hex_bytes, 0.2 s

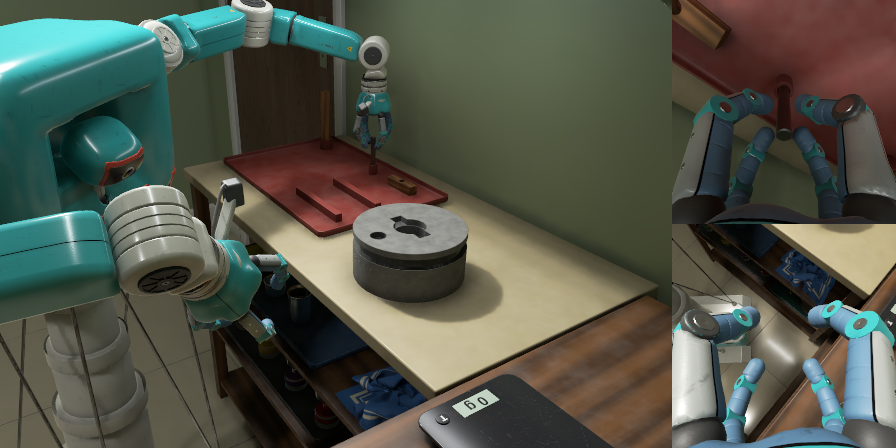R -102 381 586, 22 70 67, 52 50 -69, 53, tips 0 -33 123, 34 0 123, 0 33 123, -33 0 123. L 83 495 1457, 0 100 0, -90 0 -45, 28, tips 0 21 123, 21 0 123, 0 -21 123, -20 0 123. Base. Camera 1342, -1 44 90, 100 2 0

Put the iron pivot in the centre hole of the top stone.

800800800800800800938800800800800800800800800800800800800803804804800800800D2C8007C78007D58007FC80084B7FF8318007FB800800800
